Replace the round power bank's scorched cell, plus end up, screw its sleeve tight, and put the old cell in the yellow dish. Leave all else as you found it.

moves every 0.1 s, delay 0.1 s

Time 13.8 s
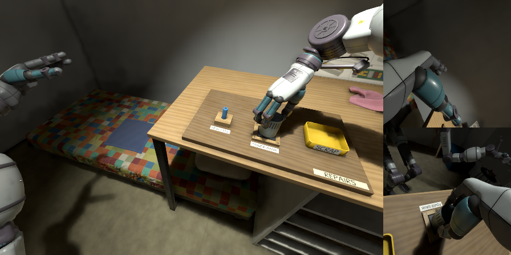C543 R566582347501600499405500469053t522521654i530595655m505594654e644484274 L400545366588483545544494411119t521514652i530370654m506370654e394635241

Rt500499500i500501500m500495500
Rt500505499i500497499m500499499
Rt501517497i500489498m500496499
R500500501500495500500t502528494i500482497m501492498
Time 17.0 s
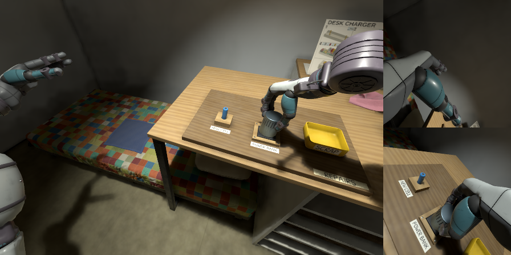C543 R566582347501600500479500598049t523523653i530594655m506592654e663506253 L400545366588483545544494411119t521514652i530370654m506370654e394635240

Ri499500500m500501500
Rt499500500i500501500
R500500499500500500500t499500500m500501500
Rt500497500i500503500m500503500
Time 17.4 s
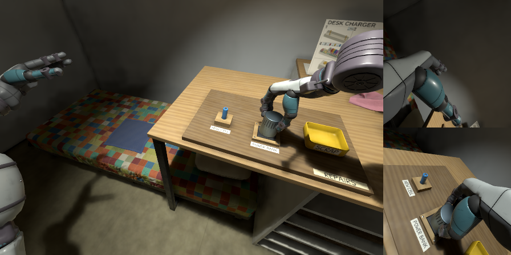C543 R566582347500600500477500597053t523521653i529595655m506593654e663507252 L400545366588483545544494411119t521514652i530370654m506370654e395635240

Rt500495500i500505500m500506500
Rt499496500
R500500500500503500500t499499500i500501500
R500500500500512500500
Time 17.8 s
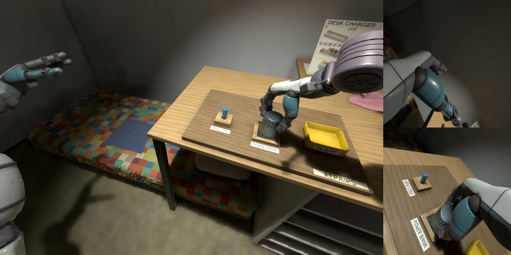C543 R566582347500600500478500598062t522517653i529600655m506599654e663507252 L400545366588483545544494411119t521514652i530370654m506370654e395635240

R500500500500523500500
R499500500500534499500e481471526
R499499500500541499500
R499500501499546499500
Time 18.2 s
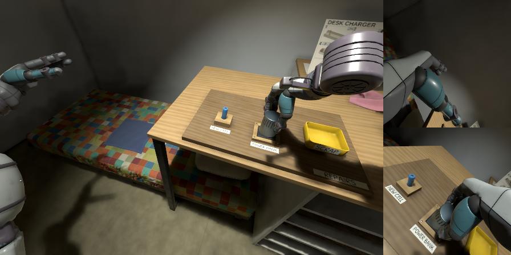C543 R566582347499600500522500598061t522517653i529599655m506599654e656496262 L400545366588483545544494411119t521514652i530370654m506370654e394635240

R500500502499550499500
R500500501499553498500e447462552
R500499501499556498500
R499500501499557498500
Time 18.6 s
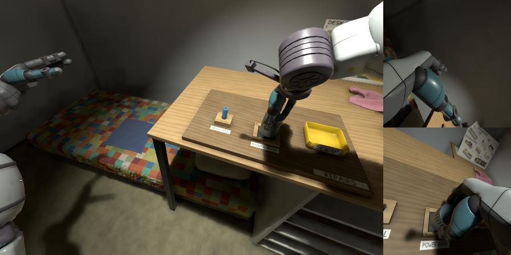C543 R566582347498600500583501556061t522517653i529599655m506599654e637482281 L400545366588483545544494411119t521514652i530370654m506370654e395635240

R499500501499557498500
R500500500499557498500e462496533
R500499500498557498500
R501500500498557499500
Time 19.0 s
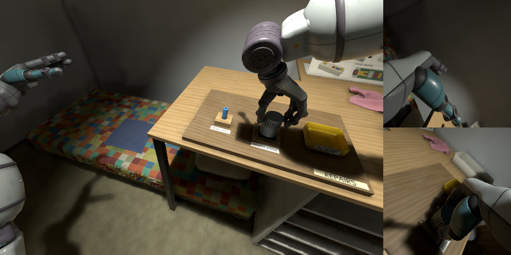C543 R566582347500600501598501478061t522517653i529599655m506599654e622478294 L400545366588483545544493411119t521514652i530370654m506370654e395634240

R500499501499557499500e487507515
R500500500499557500500
R500500500499557500500
R500500501499557500500
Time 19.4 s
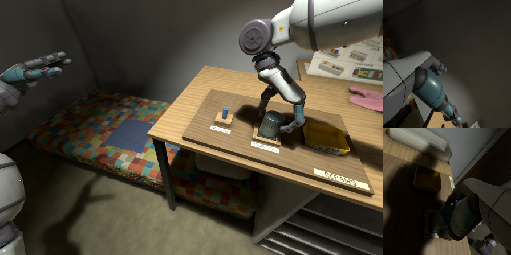C543 R566581347501600501551501414061t522517653i529599655m506599654e619481298 L400545366588483545544493411119t521514652i530370654m506370654e394634240

R500500501499557501500e519511492
R501500500499557501500
R501500500499557501500
R500500500499552501500t500504500i500497500m500497500
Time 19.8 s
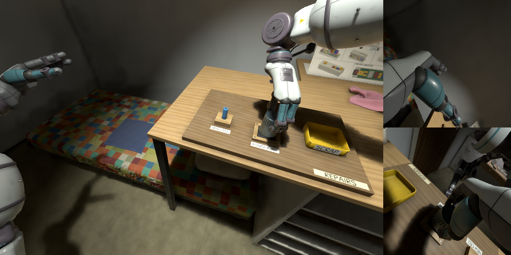C543 R566582347501600500472500404061t522517653i529599655m506599654e627484293 L400545366588483545544494411119t521514652i530370654m506370654e394635240

R500499500500542501500t500506500i500495500m500495500e529507475
R500499500500528502500i500495500m500495500
R500500500500513502500t499504500i501495500m500495500
R500500501t499499500i501500500m500501500
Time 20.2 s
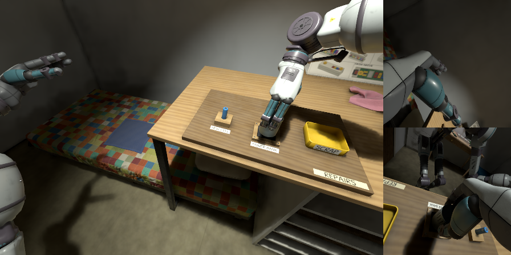C543 R567582347500600499435500424052t522522653i530594655m506595655e636486286 L400545366588483545544494411119t521514652i530370654m506370654e394635241

Rt501509498i500494499m500497499
Rt502520496i499487498m500494498
Rt502529493i499481496m500490497
Rt502527494i499481496
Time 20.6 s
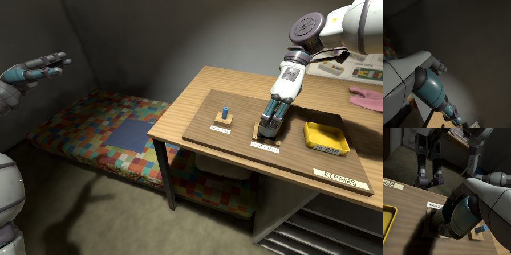C543 R567582347500600499435499424048t522525653i530593654m505594654e636486285 L400545366588483545544494411119t521514652i530370654m506370654e394635240

Rt502528494i500479496m501489498 Li499500500m500506500
Li496500500m500535495
Li494500499m501565470
Li493500499m502561449
Lm503534449
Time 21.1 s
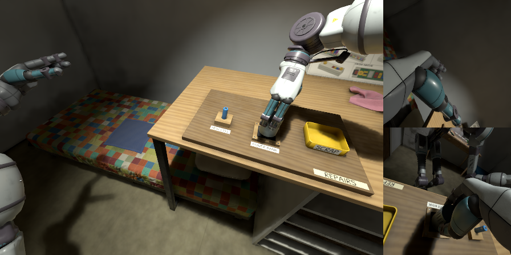C543 R567582347500600499435499424048t522525653i531593655m506593654e636486285 L400545366588483545544494411095t521514652i525371653m506425635e395635240

Lm502511470
hold
Lm500501496
hold
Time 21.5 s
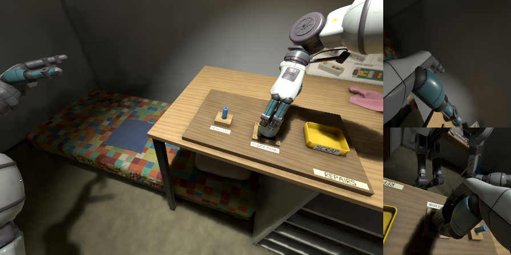C543 R567582347500600500435499424048t522525653i531593655m506593654e636486285 L400545366588483545544494411085t521514652i521371653m509446594e395635240

R500500500500499500500 Lt500499500i500508502
R500500500500490500500 Lt500496501i500512502
R500499500501478500500 Lt500493501i500513501
R499500501501464500500 Lt500490501i500511500
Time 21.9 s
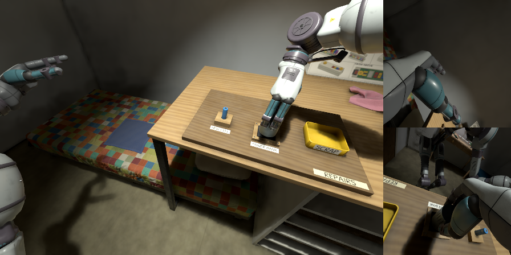C543 R566582347499600500447500415048t522524653i531592655m506593654e633486288 L400545366588483545544494411075t522510653i522383655m508446593e394635240

R499500501500452500500 Lt500489500i500510500
R499499501500446499500e470494524 Lt500489500i500510500
R499499500500444499500 Lt500490500i500510500
R500500499501444499500 Lt500490500i500511500
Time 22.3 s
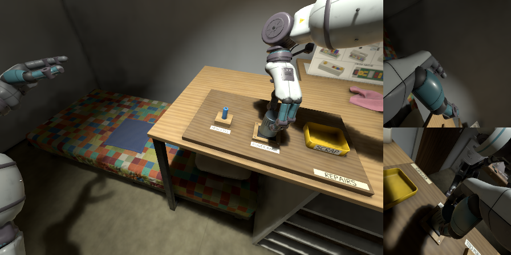C543 R566582348499600500516500401048t522524653i531592655m506593654e623484296 L400545366588483545544493411054t522496653i522396654m508446593e395634240

R500499499501444500500 Lt500489500i500511500
R500499499500445500500e492492501 Lt500489500i501511500
R500500499500445499500 Lt500489500i501510500
R500500499501445499500 Lt500490500i501510500
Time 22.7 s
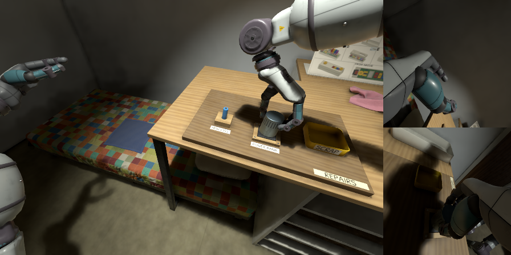C543 R566581348499600499582500443048t522524653i531592655m506592654e619480297 L400545366588483545544493411034t522482653i522410654m508446593e395635240

R500500498501444500500e514495485 Lt500490500i500504500
R500500498501444500500 Lt500490500i500504500
R501500498501444501500 Lt500501500i500501500
R501500498501444501500e539509467 Lt500493498i501511498m500500498
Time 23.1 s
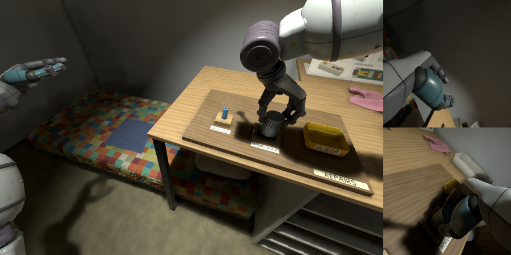C543 R566581348500600499598500519048t522524653i531592655m506592654e627478289 L400545366588483545544494411021t522472653i523416655m508446593e395635240

R501500498501444501500 Lt500499500i500501500m500500501
R500500498501445501500 Lt500496500m500500501
R500501498501445501500e554535451 Lt500498501
R500501498501447501500 Lt500492499i501508499m500500498
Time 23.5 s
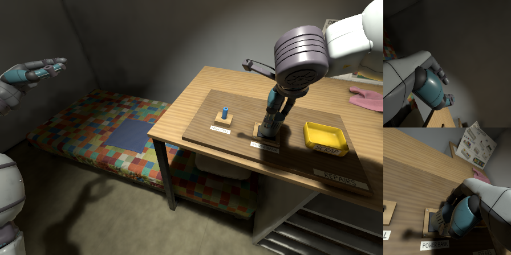C543 R566581348501600499556500583048t522524653i531592655m506592654e646487273 L400545366588483545544494411017t522469653i523417654m508446593e395635240

R501501499501451502500 Lt499500500i500499500m500500499
R501501499500457502500t501530493i498482496 Lt500501500m500500501
R500500499500464502500 Lt500502501i499495501m500500501
R500501500501476502500
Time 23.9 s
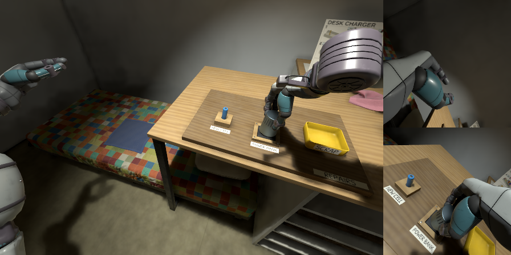C543 R566581347501600500497501600048t522524653i530592655m506592654e660502257 L400545366588483545544494411016t521468653i523417655m509446593e394635240

R500501500501489502500
R500500500500497501500
hold
hold
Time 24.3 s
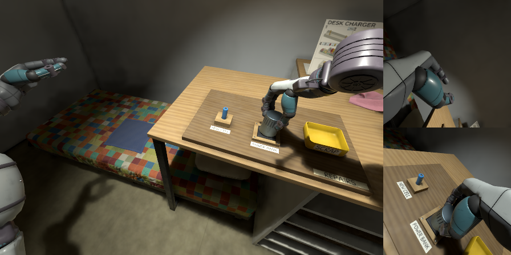C543 R566581347500600500487500599048t522524653i530592655m506592654e662505254 L400545366588483545544494411016t521467654i523416655m509446593e395635240

R500498500 L506501499500500501500
R501495499e500503499 L514502498500501502500
R501488499500503500500e499498499 L525503497499502504500
R500480500500507500500e498492500 L534504497498503506500
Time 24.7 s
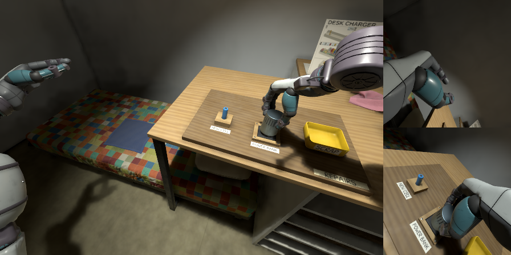C543 R566579347500600500488500599048t522524653i530592655m506592654e662505253 L405546365589486544543494410016t521467654i523416655m509446593e395635240

R499469501500513500500 L546505495498503507500
R500463500500519500500 L554508494498504508500
R502460500500523499500 L561508493498504510500e509503501
R505461501499525499500 L563508493498505511500e510502505
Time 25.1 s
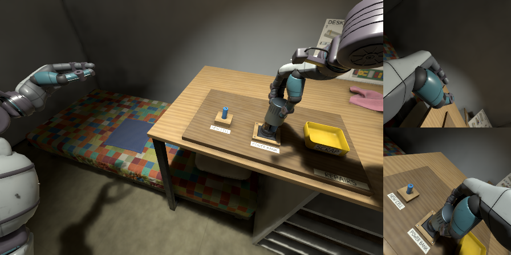C543 R566565347500600500513500599048t521524653i530592655m506593654e659495255 L427549363592498540540497408016t521467654i523416655m509446593e398637239

R516469504499526499500 L564508493498505511500
R528478506500528499500 L564509493497505510500
R541489508500529499500e500496497 L565508493497505510500
R549495510500529499500 L565508493498505511500
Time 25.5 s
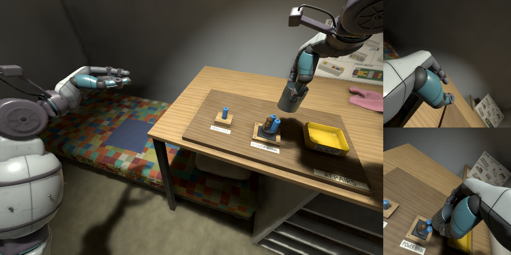C543 R577555349500600500550500587048t521524653i530592655m506593654e656488255 L454554359593512533534499406016t521467654i523416655m509446593e402637243

R554499511499529499500 L565508493498505511500
R554498511499529499500 L564508493498505510500
R553499511500530499500 L564508493497504510500e523497524
R553499511500529499500 L564508493497504511500e526496527
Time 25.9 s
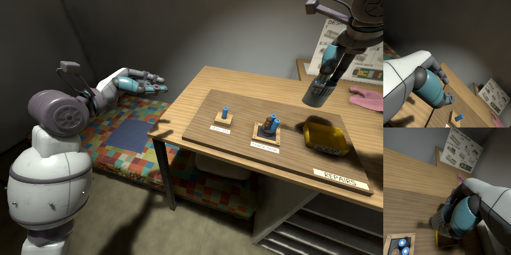C543 R599554353499600500581501559048t521524653i530592655m506593654e657489254 L481558356592527527528500404016t521467654i523416655m509446593e410636252

R552499510500528499500 L565508493498505511500e526494528
R548500509499526499500 L565508494498505511500e521491529
R537500507500520498500 L565508493497505510500e508482534
R525500505500514498500 L565508493497505510500e498474538
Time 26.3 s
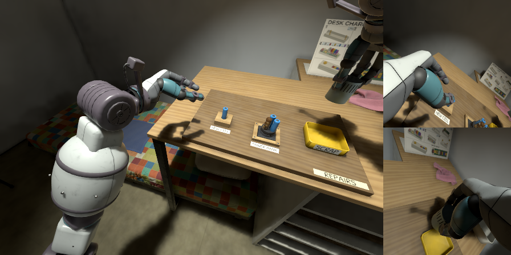C543 R617553357499600500596501526048t521524653i530592655m506593654e656489254 L508562353589542520521501402016t521467654i523416655m509446593e418632264

R512500502 L563509492498505510500e500472538
L560510492498504509500e501469538
L554512490498503508500e506475532
R500500500500500500500 L547513490498503506500e504476528
